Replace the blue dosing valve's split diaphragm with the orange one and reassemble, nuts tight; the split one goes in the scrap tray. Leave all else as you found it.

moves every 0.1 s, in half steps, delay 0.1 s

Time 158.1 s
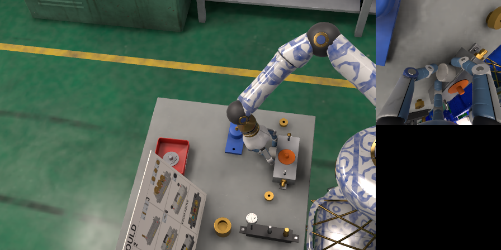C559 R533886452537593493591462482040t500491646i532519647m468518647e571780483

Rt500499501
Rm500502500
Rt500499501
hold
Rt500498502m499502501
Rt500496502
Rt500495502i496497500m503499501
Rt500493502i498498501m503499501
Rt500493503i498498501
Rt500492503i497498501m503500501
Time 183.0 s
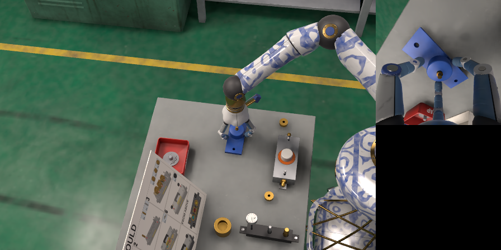C559 R508883474500600500507500400065t500460646i534520646m465520646e578780489

hold
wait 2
Rt500504500i496497500m504498500
hold
Rt500504500m504498500
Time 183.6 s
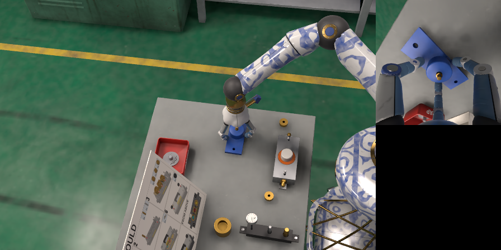C559 R508884474500600500507500400063t500461646i534520646m466520646e577780489

Rt500504500i496498500m504498500
Rt500504500i496498500m503498500
Rt500504500i496498500m503498500
Rt500504500i501500500m503498500
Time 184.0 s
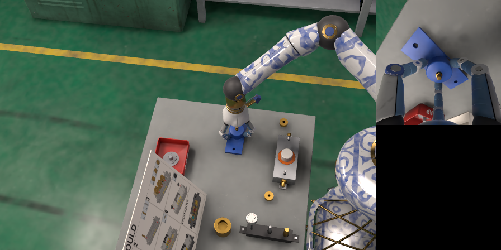C559 R508883474500600500507500400052t500466646i529517646m470517646e577780489

Rt500504500m503498500
Rt500499500m503498500
Rm503498500
Rt500504499i496498499m503498499
Rt500510498i489494497m509495497
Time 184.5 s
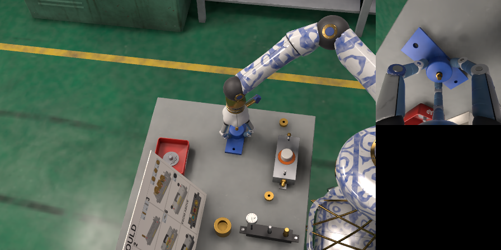C559 R508883474500600500507500400049t500468647i530517646m474515646e577780489

Rt500514496i483491494m515491494
Rt500514495i483490494m516491493
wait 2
R500494500
R500488500
R500478500e506492502
R500468500502500501500e512484502
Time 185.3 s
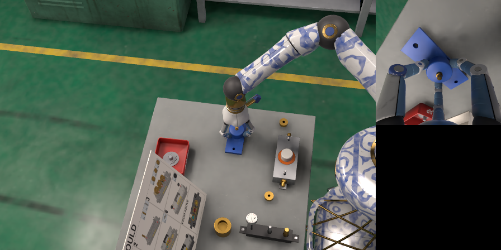C559 R508883474500600500507500400045t500471646i528517646m475515646e578780489

R502454501505500512500e524462502
R504440498509500521500
R511424493507500516500
R519418487502500510500
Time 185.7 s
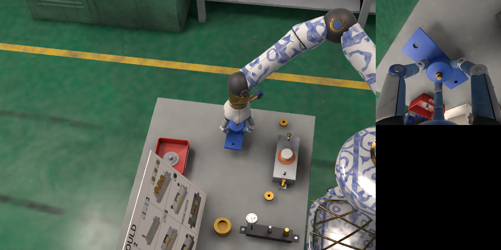C559 R508874474492600503507504400045t500471646i528517646m475515646e583772489

R542436470
R566460451e546446486
R580480440e543452487
R584492438
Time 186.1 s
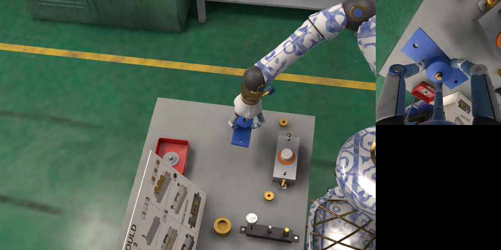C559 R516861468487599505507506400045t500471646i528517646m475515646e592758486

R586498437
R584500438497500497500
R580500440495498496500e527468481
R574502447495500493500e520480486
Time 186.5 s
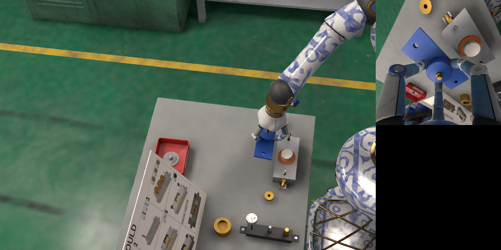C559 R534860455487599505507506400045t500471646i528517646m475515646e599748481

R556510459493500484500
R539516470494500476500
R520518483494500482500
R509516492
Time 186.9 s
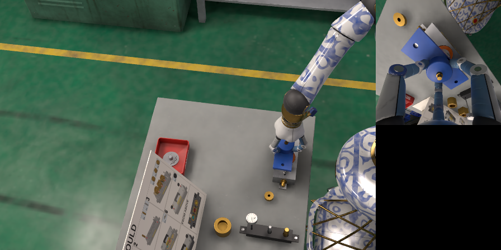C559 R546862446496600501507502400045t500471646i528517646m475515646e600747480

R503508497
R500502500
Ri483492494
hold
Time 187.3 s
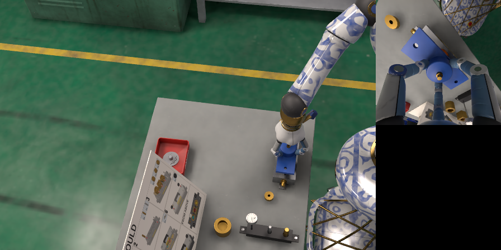C559 R548865445500600500507500400045t500471646i528517646m475515646e598749481

hold
R500504500
R500512500500498500500
R500514500
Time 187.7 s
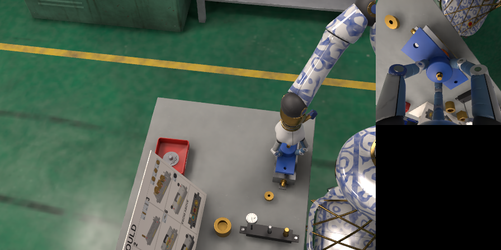C559 R548865445500600500507500400045t500471646i528517646m475515646e598749481

R500512500
R500512500
R500512500
R500512500
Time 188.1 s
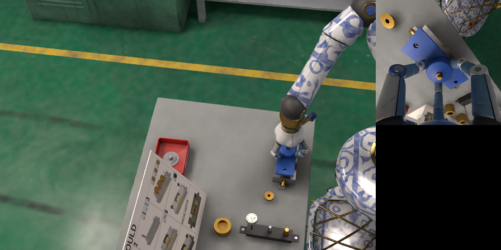C559 R547869445500600500508500400045t500471646i528517646m475515646e595751481

R500514500
R500512500
R501512498
R501512498
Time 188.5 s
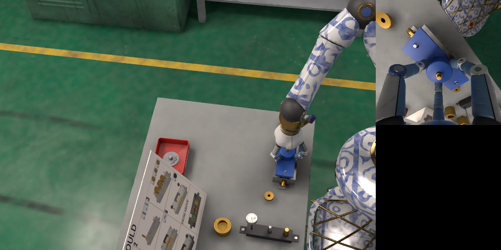C559 R547871445500600500508500400045t500471646i528517646m475515646e593752482

R500510500i484491494m514493495
R500510500
R500512500
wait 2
R500506500
R497502500501498498500
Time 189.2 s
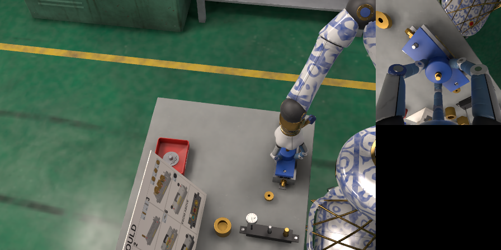C559 R548873445499600499508499400045t500470646i528516645m475514644e593753482

R498500499
hold
R500502497
R501502498502502501500
hold
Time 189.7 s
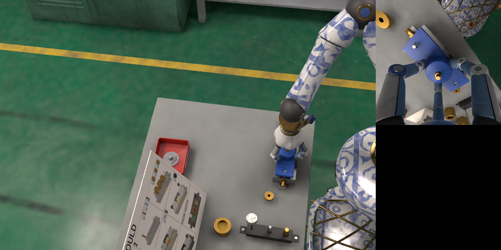C559 R547872445500600499509499400045t500469646i528516645m475514645e593753482

R503504500501498498500
R502500501t500513496i484490494m515491494
R500498503500498500500
R499498502500500500500
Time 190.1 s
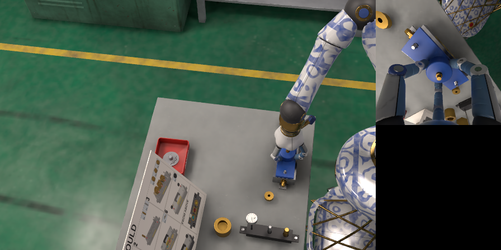C559 R548873445500600500509500400045t500470646i528517646m475515646e592753482

R499498502500502500500
R497498500
R498500499
hold
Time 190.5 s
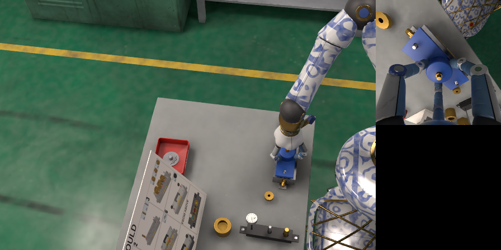C559 R547873445500600500508500400045t500470646i528517646m475515646e592753482

R501502498
R501502498
R501502498
hold
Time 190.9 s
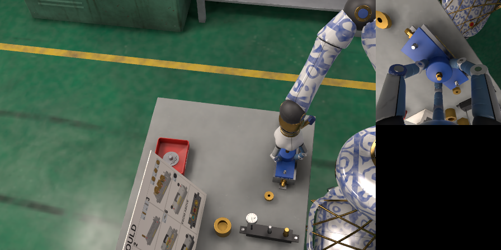C559 R547874445500600500508500400045t500470646i528517646m475515646e592753482

hold
R500502500
R500504500t500506498i492495497m508495497
R500502500500498500500t500499500i499500500m501500500
Ri501500500m499500500e502508507
Rt500499500i501501500m499501500
R502500501t500498500i502501500m498501500
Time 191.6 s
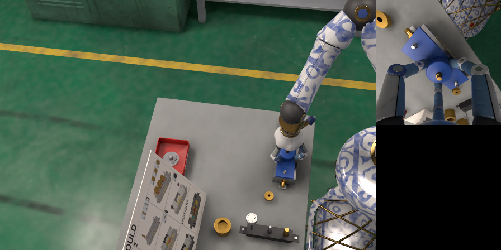C559 R548874445500600500509500400048t500469647i529517646m474515646e592754482

R500496500t500497500i502501500m498501500
R500484500500498506500t500493500i505503500m494503500
R500468500504492517500i504502500
R496454486505488522500i502501501
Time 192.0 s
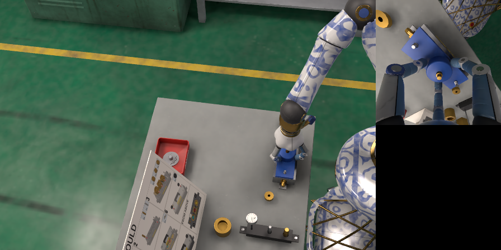C559 R547873445498600500510500400055t500465647i532519646m471517646e593753482

R487448466503486518500m498501501
R475456449502486510500
R467474437499486504500
R463490429499486502500e452514485
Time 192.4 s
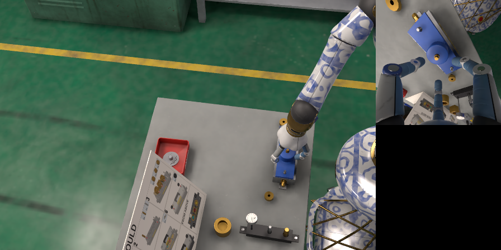C559 R545864440486599503518505402062t500461647i534520647m467519646e597743475

R465498428497486500500e444520486
R462504428497486500500e437522481
R463512429497486500500e436526477
R467530437498486499500e433538477
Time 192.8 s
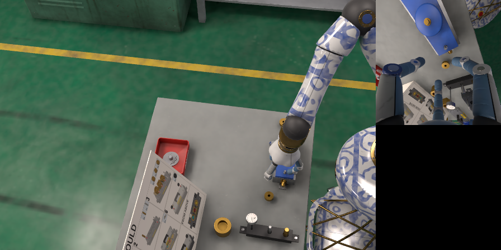C559 R537862423485599500529504404062t500461647i534520647m467519647e586747471

R475550452500486494500e429552481
R482560469502486488500e431562488
R489556485504486480500
R497544495503488479500
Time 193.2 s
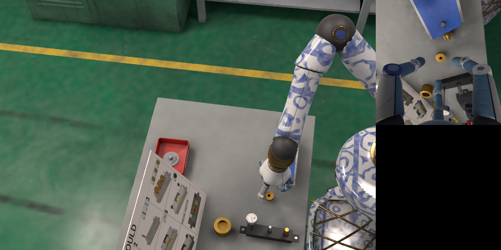C559 R531871413490600499539503408062t500461647i534520647m467519647e571757467

R501528498
R502516501
hold
hold
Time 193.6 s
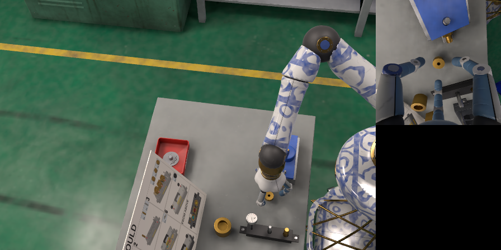C559 R531878412500600500543500410062t500461647i534520647m467519647e565765467

hold
hold
hold
R501510498t500505500i495497500m505497500
R501520498
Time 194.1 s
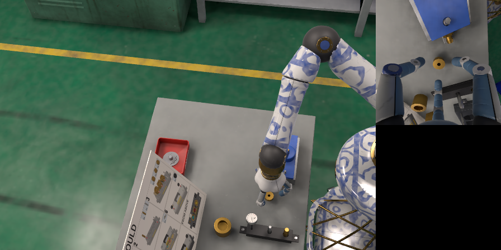C559 R531878412500600500543500410062t500461647i534520647m467519647e565765467

R498524499t500505500i495497500m505497500
R500522500t500505500i495497500m505497500
R500518500t500501500i498499500m502499500
R501514498t500505499i493496498m507496498
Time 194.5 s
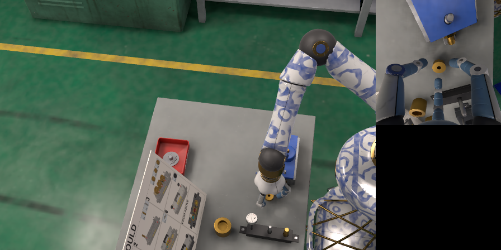C559 R531883412500600500543500410049t500467647i528517647m472516647e563768466

R500510500t500502500i499499500m501499500
Rt500504499i494496498m505497498
R500502500t500500501i501500501m498501501
hold
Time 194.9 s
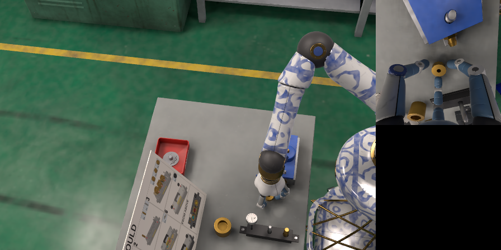C559 R531885412500600500543500410041t500471646i524514646m476514646e562769465

hold
Rm499501500
Rt500504500i497498500m503499500
Rt500506500i495497500m505497500
Rt500506500i495497500
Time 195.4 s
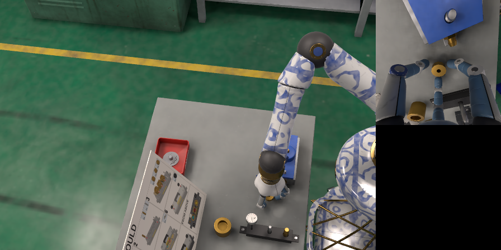C559 R531885412500600500543500410041t500471647i524514647m475514647e562769465

Rt500506500i495497500m505497500
Rt500506500i495497500m505497500
Rt500501500i499499500m505497500
Ri500500499m505497500
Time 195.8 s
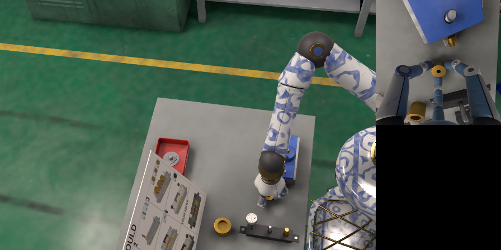C559 R531885412500600500543500410028t500479647i519511647m481511647e562769465

Rt500504499i495497498m503498499
Rt500508497i490495496m507496496
Rm506497496
Rt500507497i491494496m508496496
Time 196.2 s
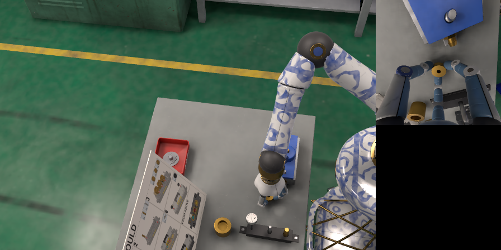C559 R531885412500600500543500410025t500480647i518511647m483509647e562769465

Rt500507497i491494496
hold
hold
R500494500
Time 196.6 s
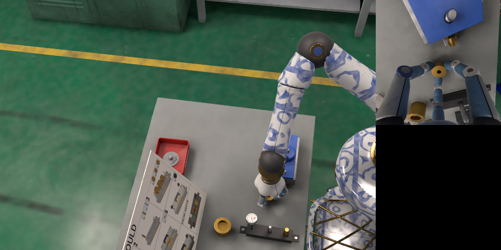C559 R531885412500600500543500410024t500480647i518511647m483509646e562769465

R500488500
R500478500
R500470500500496500500
R502456501500478500500e519482511
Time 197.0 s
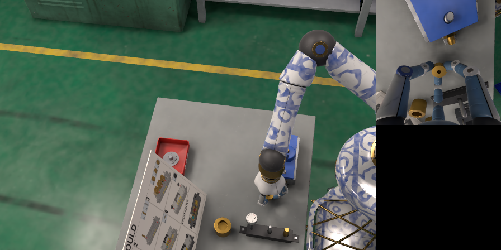C559 R531882412500600500544500410024t500480647i518511647m483509646e563767465

R500444500500458500500t500507497i489493495m510497496e524482518
R502434504500448500500t500508497i488492494m511496495e530476520
R506430508501446498500t500509496i487491493m512495494e536472523
R520438523501446498500m511495495
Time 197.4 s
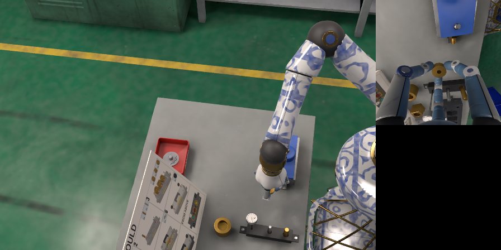C559 R531870412499600500568500427024t500481647i518511647m484510646e568763469

R534454537498446499500
R545474552498446499500
R548492554500446500500
R543504548501446498500e548508546
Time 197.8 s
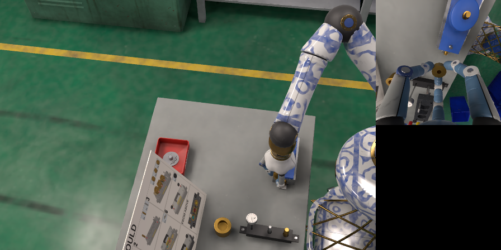C559 R539861421499600500591500459024t500481646i518511647m484509646e579758476

R536510538500450497500
R522512524498468499500
R511512512
R503508503
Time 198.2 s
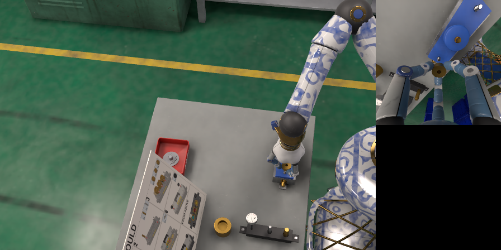C559 R545864428500600499599500487024t500481646i518511647m484509646e587760484

R500504500
hold
R500500500
Ri486492493m511496495
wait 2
R499504502
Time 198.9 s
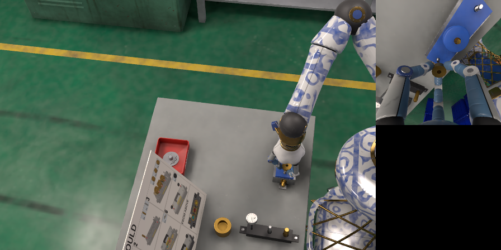C559 R545865428500600499599500487024t500481646i518511647m484510646e587760485

R496510502
R496512502
R497514500
R500514500
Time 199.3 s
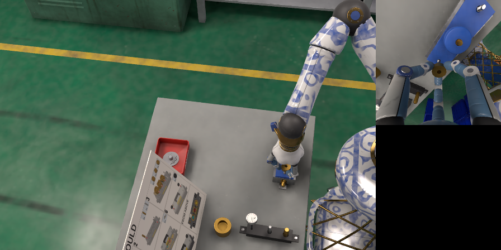C559 R545866428500600499599500487024t500481646i518511647m484510646e586761485

R500514500
R500512500
R500512500
R500510500m511497496
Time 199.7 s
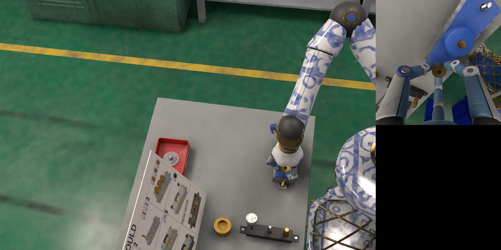C559 R545870428500600499599500487024t500481646i518511647m484510646e584763485

R500508500
R500506500
R500504500
hold
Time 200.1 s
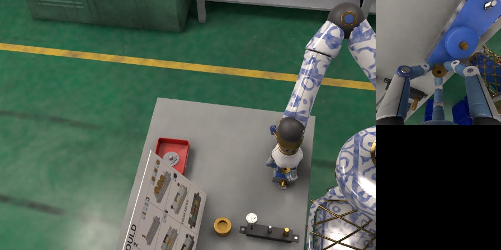C559 R545872428500600500599500487024t500481646i518511647m483510647e583764484

hold
Rt500504499i493496497m506498498
Rt500499500i499500500m501500500
R500500500500498500500i501500500m499500500
R500500500500496500500t500498500i501501500m499501500
R501498498500482500500t500498500i502501500m498501500
R503494500500466500500t500497500i502501500m498502500
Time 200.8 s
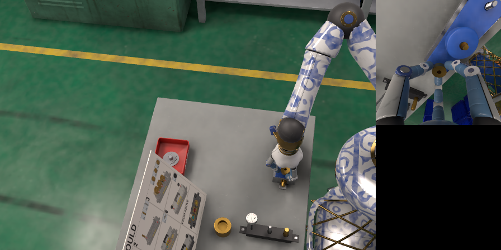C559 R545872428500600500599500488027t500479647i519512647m482511647e583764484

R503494500500450500500t500492500i507503500m493504500e504510511
R502494501500438500500i505502500
R500496500500432500500
R501498498500432500500e502514510
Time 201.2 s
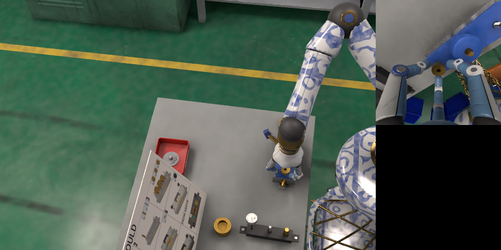C559 R545871428500600500597500522040t500472647i524515647m477514647e584765486

R503500500500432500500
R503500503500434500500
R502504501500442500500i500500499
R502506501500456500500e498516509
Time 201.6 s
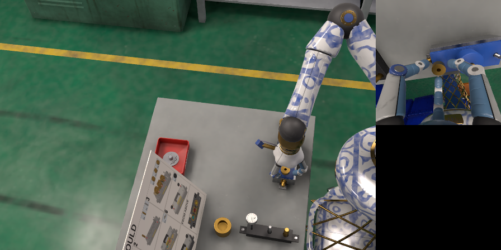C559 R545870428500600500575500566043t500471647i525515647m475515647e584768488

R500504500500476500500
R500502500
hold
hold
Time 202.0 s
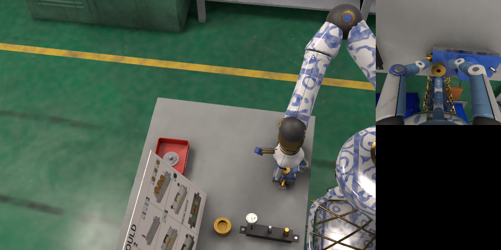C559 R546871428500600500560500580043t500471647i525515646m475515647e584770489

Rt500503500i498499500m503498499
Rt500505500i496498500m505497499
Rt500505500m505497500
Rt500505500i496498500
Rt500505500i496497500m504498500
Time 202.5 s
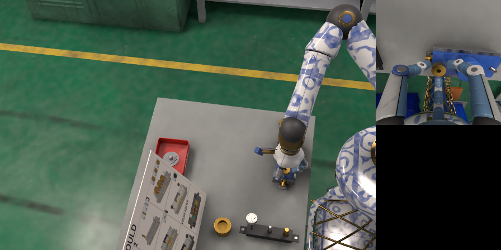C559 R546871428500600500560500580035t500475647i522513646m479513646e584770489

Rt500505500m504497500
Rt500505500i496497500m504497500
Rt500500499i501500500m504497500
Rt500502500i499499500m501499500
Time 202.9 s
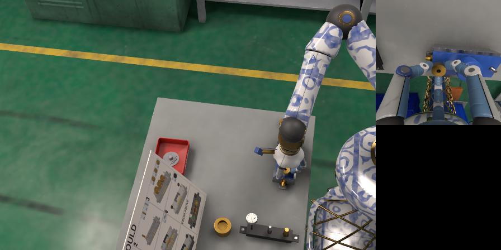C559 R546871428500600500560500580026t500479647i519511647m483510647e584770489

Rt500505498i495497498m505497498
Rt500509497i491494496m508496496
hold
R500500500500504500500
R500500500500522500500
R500500500500546500500
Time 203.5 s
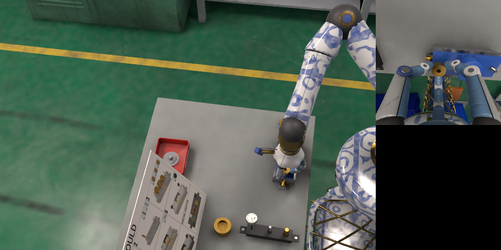C559 R546872428500600500561500579024t500480647i519511646m484510647e584770489

R497500500500574500500e499490492
R497500500500596500500
R497500500500608500500i491496496m507494496e496482486
R497500500500610500500t500508497i490495496m508493496
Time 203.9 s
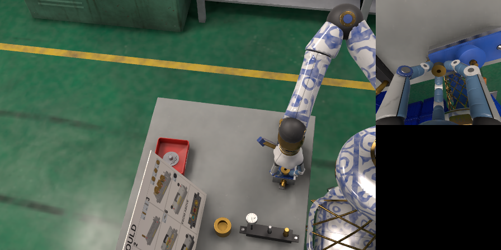C559 R545872428500600500591500541024t500480647i519511646m484510647e584767487

R497500500500610500500t500509496i489494495m509493495e496482483
R497500500503612500500i489493495m510493495
R496500502501612498500t500509496e497480482
R497500503500610500500
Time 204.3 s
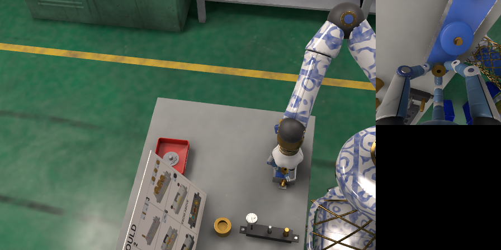C559 R545872428500600500593500462024t500481647i518511646m484510646e583763483

R497500503500610500500e499478483
R499500502502610501500
R497500503502610501500e497476479
R500500503500610500500
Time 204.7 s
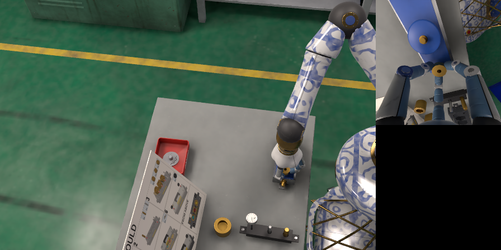C559 R544872428500600500536500407024t500481646i519511647m485510646e582757479

R500500503500610500500
R500500503501610498500e499476473
R500500503501610498500
R502500504500610500500
